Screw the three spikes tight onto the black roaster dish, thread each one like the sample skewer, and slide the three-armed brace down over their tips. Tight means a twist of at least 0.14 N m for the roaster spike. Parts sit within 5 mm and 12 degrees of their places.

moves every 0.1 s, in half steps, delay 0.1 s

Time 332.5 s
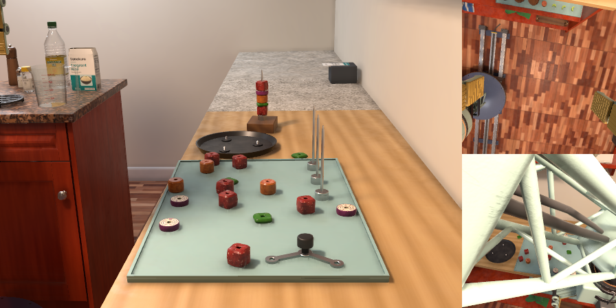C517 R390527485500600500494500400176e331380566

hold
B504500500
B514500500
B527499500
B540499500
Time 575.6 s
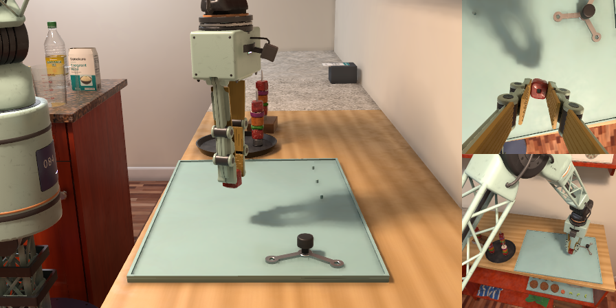C517 R498575487501600498462498407029e430411544

R495472605505490502500
R496472607504492503500
R496472607504492503500
R494472608504490503500
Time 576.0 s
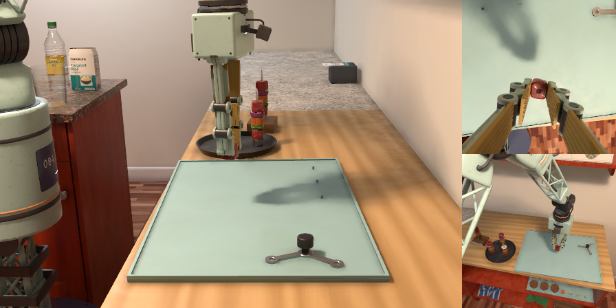C517 R497569509501600498468499405029e427402558

R493472606505490502500
R494474608505490502500
R496474607504490503500
R496472607504490503500
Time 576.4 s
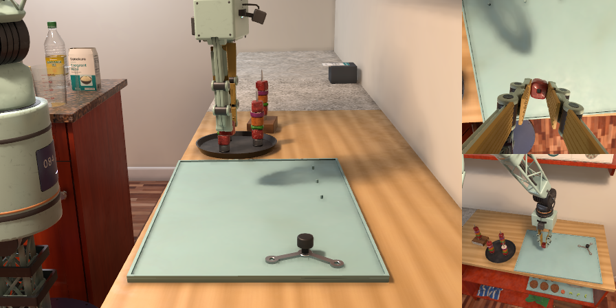C517 R495564532501600498475499403029e423394572

R496472607505492502500
R496472607505492502500
R496472607505490502500
R496474607503490501500
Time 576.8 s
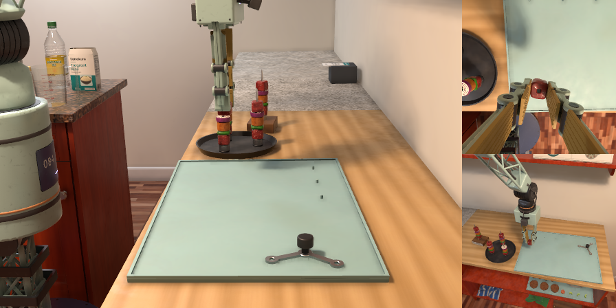C517 R494558554501600498481498402029e418388585

R496476607503492501500
R495480609505492502500
R497486608505490502500
R497492604505490502500
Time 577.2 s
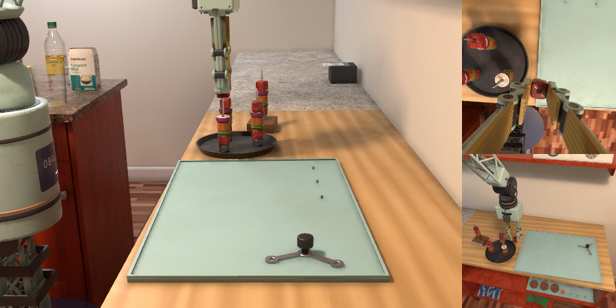C517 R493553576501600498488498401029e414383598

R497500588505492502500
R498504560505494502500
R499504532
hold
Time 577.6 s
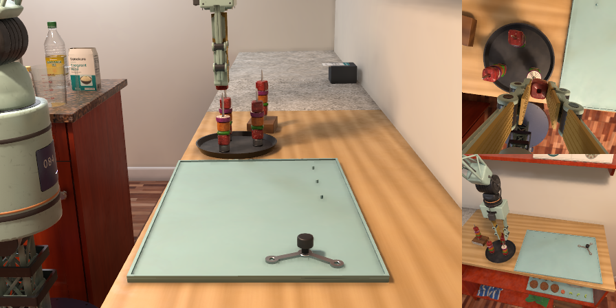C517 R492552594500600498494498400029e412381606

hold
hold
R500514500
R500528500
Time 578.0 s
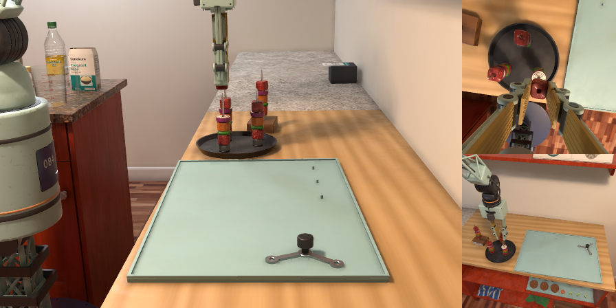C517 R492553596500600500494500400029e413382606

R500540500
R500544500
R500552500
R502558499
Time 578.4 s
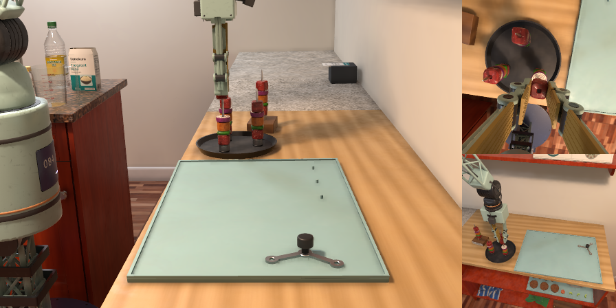C517 R492560596500600500494500400029e418384606

R500550500
R500532500499500498517
R500514500
hold
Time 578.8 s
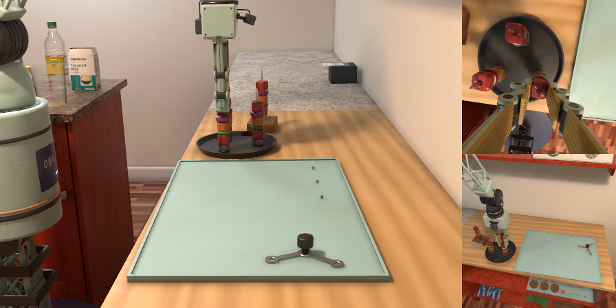C517 R492570595500600500494500400029e426389604

hold
hold
hold
R500474500500500500496
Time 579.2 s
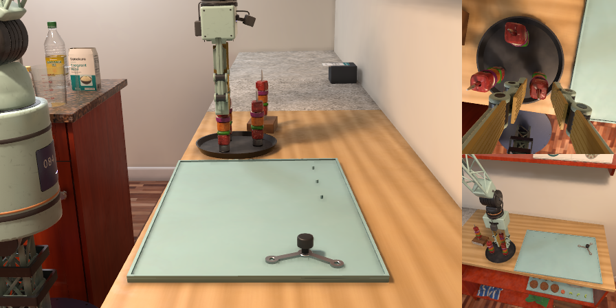C517 R492571595500600500494500400046e426389605

R500444500500502500500
R498412501500506500500
R500402496500510500500
R505408472501512502500
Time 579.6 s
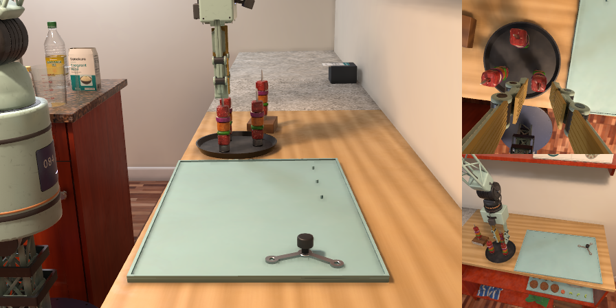C517 R492558595501600500491500400042e418384606

R514426442501514502500
R524460413502514504500
R524486396500512504500
R528500387499512503500
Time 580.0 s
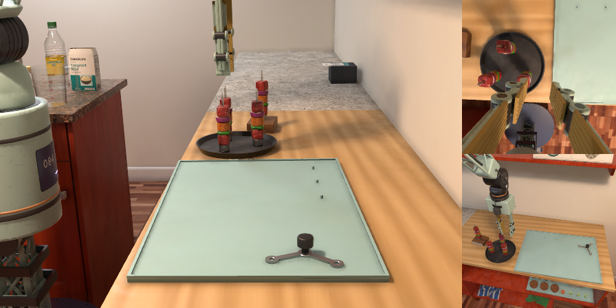C517 R495544583501600501482501402042e409380602

R528502387498512501500
R525502387497512499500
R527508386496512500500
R526512388496512500500
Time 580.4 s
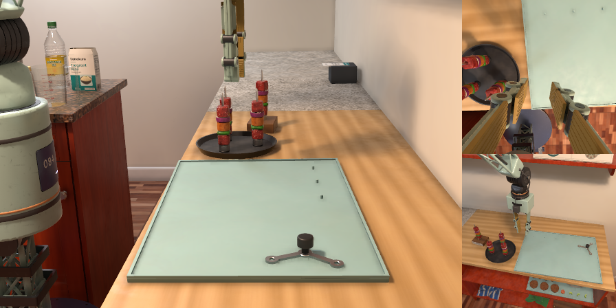C517 R501544559500600502473502404042e414384591

R526518388496512500500
R525528389496512500500
R526534391495512498500
R525540394495512498500
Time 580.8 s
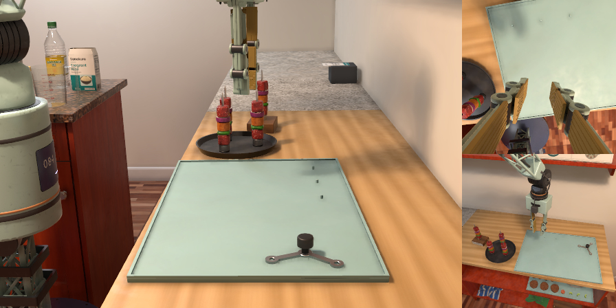C517 R506548537499600502465502406042e422391578

R523542395496512497500
R526546395496510497500
R526548395495510498500
R526546395495512498500
